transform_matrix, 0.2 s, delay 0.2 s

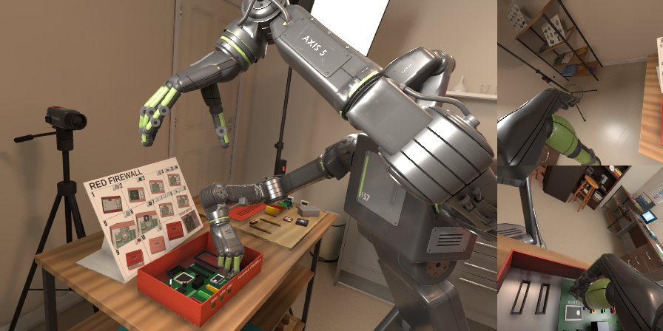R 421 -141 51, 0 0 -100, -38 92 0, 0, tips 12 43 124, 23 46 124, 5 53 125, -10 42 60, -21 40 54. L 579 120 478, 0 0 -100, -100 0 0, 96, tips 15 12 123, 21 -106 124, 4 -106 125, -13 -107 122, -28 -104 102. Base. Camera 610 605 568, -26 -93 -25, -97 24 11
right matrix: -0.923 -0.384 0.001 0.421 -0.384 0.923 -0.002 -0.141 0.000 -0.002 -1.000 0.051; gripper: 0.000; thumb: 0.012 0.043 0.124; index: 0.023 0.046 0.124; middle: 0.005 0.053 0.125; ring: -0.010 0.042 0.060; little: -0.021 0.040 0.054
left matrix: 0.001 -1.000 -0.002 0.579 -1.000 -0.001 0.002 0.120 -0.002 0.002 -1.000 0.478; gripper: 0.096; thumb: 0.015 0.012 0.123; index: 0.021 -0.106 0.124; middle: 0.004 -0.106 0.125; ring: -0.013 -0.107 0.122; little: -0.028 -0.104 0.102
base: 0.000 0.000 0.000

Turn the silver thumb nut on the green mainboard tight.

right matrix: -1.000 -0.012 0.001 0.419 -0.012 1.000 -0.004 -0.141 -0.001 -0.004 -1.000 0.043; thumb: 0.015 0.051 0.121; index: 0.023 0.047 0.124; middle: 0.005 0.050 0.123; ring: -0.010 0.041 0.060; little: -0.021 0.040 0.055
left matrix: 0.001 -1.000 -0.002 0.577 -1.000 -0.001 0.000 0.121 0.000 0.002 -1.000 0.478
base: 0.000 0.000 -0.001
